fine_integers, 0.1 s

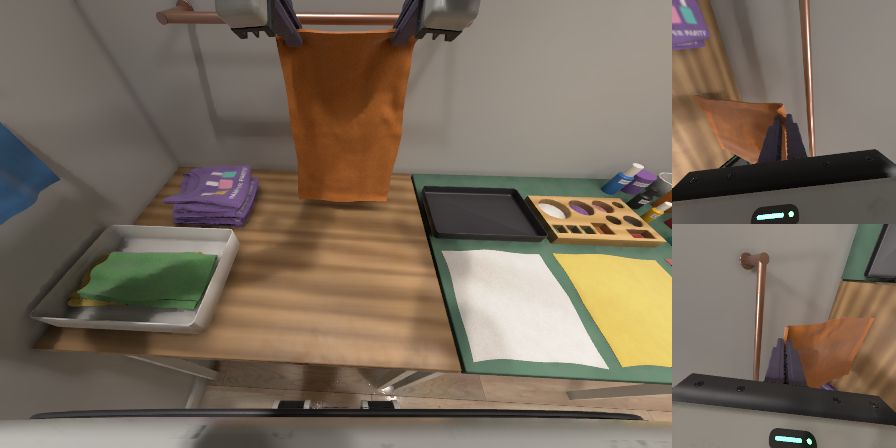R 617 -104 1198, 81 10 -58, -58 3 -81, 3. L 625 71 1198, 79 -18 -58, 59 -3 81, 8. Base. Head 0 50. Camera 147 0 1279, 64 0 -77, 0 -100 0
61745,-10412,119827,-16394,16024,-7427,280,62539,7116,119763,17092,15128,6850,844,0,0,0,14,8720

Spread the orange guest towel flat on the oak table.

61942,-10411,119786,-16379,16007,-7445,0,62685,7117,119718,17090,15126,6854,683,-1,2,-2,14,8711
